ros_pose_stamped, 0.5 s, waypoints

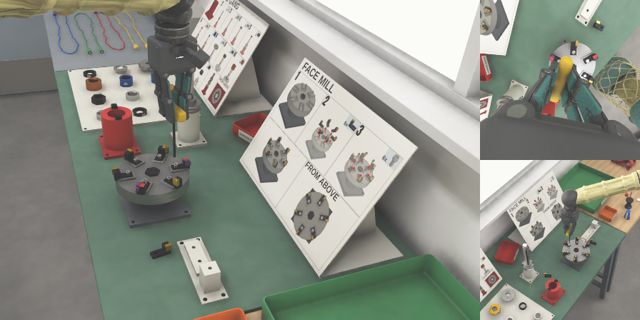R 825 -34 231, 0 0 -100, -98 -19 0, 17. Camera 570 -916 700, 35 76 -54, 92 -39 5
pose: {position: {x: 0.8255, y: -0.0340, z: 0.2310}, orientation: {x: 0.771, y: -0.637, z: 0.001, w: 0.002}}
gripper: {position: 0.0167}

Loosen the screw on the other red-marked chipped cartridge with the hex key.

pose: {position: {x: 0.8283, y: -0.0326, z: 0.2223}, orientation: {x: 0.694, y: -0.720, z: 0.003, w: 0.002}}
gripper: {position: 0.0000}
